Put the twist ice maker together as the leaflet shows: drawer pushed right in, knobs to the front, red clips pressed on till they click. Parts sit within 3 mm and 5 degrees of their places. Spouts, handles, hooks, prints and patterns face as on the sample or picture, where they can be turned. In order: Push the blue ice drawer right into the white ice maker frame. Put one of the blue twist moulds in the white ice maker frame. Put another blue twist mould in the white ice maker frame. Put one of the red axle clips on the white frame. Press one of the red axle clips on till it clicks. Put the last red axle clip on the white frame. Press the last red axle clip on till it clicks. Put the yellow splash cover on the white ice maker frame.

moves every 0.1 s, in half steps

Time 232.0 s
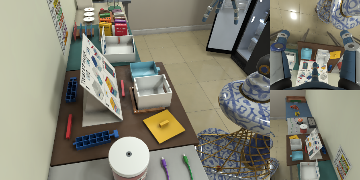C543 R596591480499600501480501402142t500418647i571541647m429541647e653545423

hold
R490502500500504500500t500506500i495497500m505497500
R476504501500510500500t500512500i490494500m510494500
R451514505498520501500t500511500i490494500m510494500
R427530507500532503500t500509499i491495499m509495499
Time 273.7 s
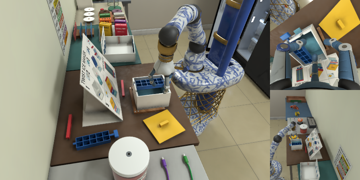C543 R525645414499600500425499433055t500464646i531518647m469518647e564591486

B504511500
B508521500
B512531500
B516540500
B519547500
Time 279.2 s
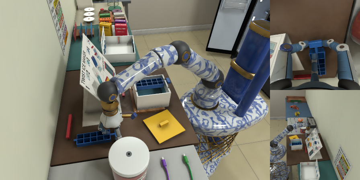C543 R470675370499600500453499412038t500473645i524515646m477511645e537601415

Rm515496494
hold
R500496500
R501484502
R508470504
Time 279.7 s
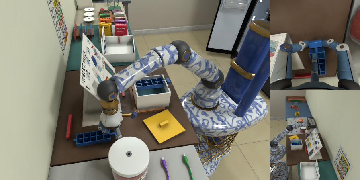C543 R470672370499600500453499412038t500473645i525515646m478511645e538601415

R530460512496500498500i482488492m515497494
R551456523493500498500
R571450533492500496500
R584446536491500495500
R589448540492498493500
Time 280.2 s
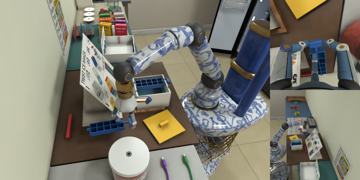C543 R485661376501600493453495412038t500473645i525514646m478512645e551587424

R590450544492498493500i482488491m515497494
R587450546494496492500
R585450550497496492500
R578452558499500496500
R571452569500504497500m516498494
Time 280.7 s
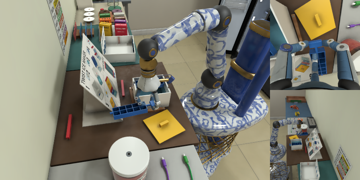C543 R511647391506599488454492412038t500473645i525514646m478512645e576575435

R563462580503510500500
R559476589504512505500
R562490589505506506500
R563502588509500505500
R562512583511498507500
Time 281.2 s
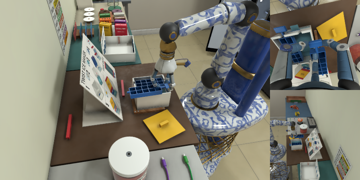C543 R528643414499600492450493414038t500473645i526514646m479513645e604573441

R555516574511496507500
R541518556508496504500t501509497i481490492m514497495
R524518534506496501500
R512512516t501509497i480489491
R504502505503500500500
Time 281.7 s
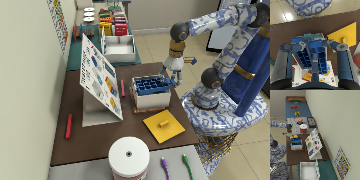C543 R536648424497600497452496412038t500474645i526514646m479513645e617576443

hold
hold
R500500503499504498500
R499502506499508498500
R498500504499508498500
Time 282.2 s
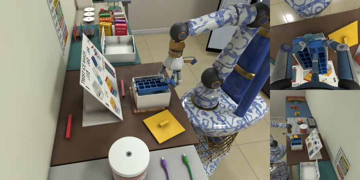C543 R536648425497600497449496414038t500474645i526514646m479513645e617575443

hold
R500500500
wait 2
R500502500498500501500
R500508500
R500520500
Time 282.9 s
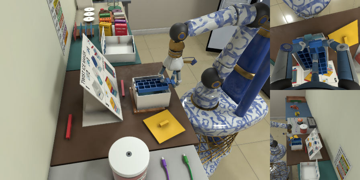C543 R536649425497600496448495415038t500474645i526514646m479513645e617575443

R500532500
R500532500
R500526500t501508498i480489491m513497495
R500524500
R500522500
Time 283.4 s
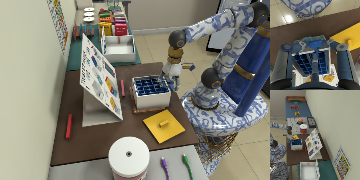C543 R536657425498600496448495415038t500473645i525515646m479513645e615575443

R500512500t501508497i479489490m513498495
hold
hold
R500500500t501506498i485492494m510498497
Rt500502499i495497498m504499499
Rt500499500i501500500m499500500
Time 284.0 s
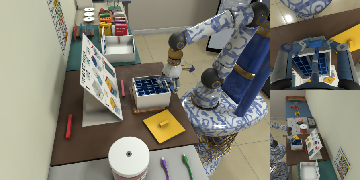C543 R536658425497600496448495415039t500473645i526515646m478513646e615575443

Rt500499500i501500500m499501500
Rt500498500i501501500m499501500
Rt500497500i501501500m498501500
Rm498501500
hold
Rt500498500i502501500m496502500
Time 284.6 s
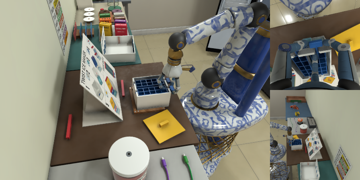C543 R536658425497600496448495415046t500469645i528517646m475515646e615575443

R503496500503504498500t500497500m496502500
R504492499508508497500t500497501m496502501
R502492499506508498500
Rt500498501m498501501
R500500500502500499500
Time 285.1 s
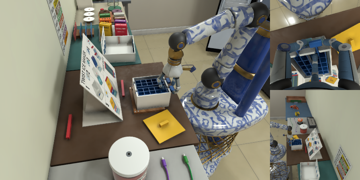C543 R537657425499600500444499417053t500466646i530517646m471517647e615575442

hold
R500498500t500498500i502501501m498501500
R500484500
R498470501i502501500m498501500
R491462507500494500500
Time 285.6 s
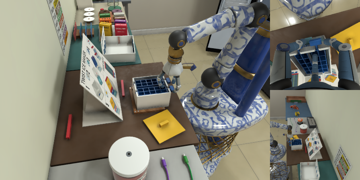C543 R537654425499600500444500417057t500463647i532518647m469518647e615575442

R478462514500486503500t500503500i497498500m503498500
R452464527501474504500t500509500i492495500m508495500
R430468540502462503500t500503499i496498499m504497499
R411474552504454502500t500513496i484491494m517490494
R402482556504450502500t500504500i497498500m503498500
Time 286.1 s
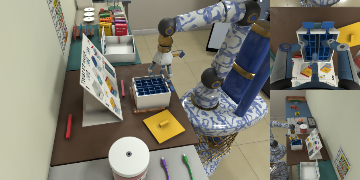C543 R522644434497600501469500405039t500471645i524514645m477513645e604573443

R395496557506450501500i499499501m501500501
R393512555506450498500t500502500i497498500m504498499
R397526550502444499500t500515494i482489491m519489490
R399536543497438502500t500502500i498499500m502499500
R402550531498438507500t500495503i507504504m492505504
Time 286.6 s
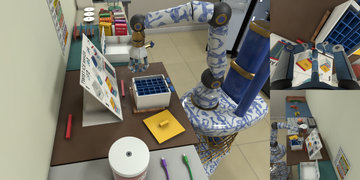C543 R494648449498600501522502402012t500483643i511506641m490506641e576575442

R408564516500442510500
R422576505503450510500
R440578498503462510500e447522511
R463566498502478506500i501501500
R483548498501490504500
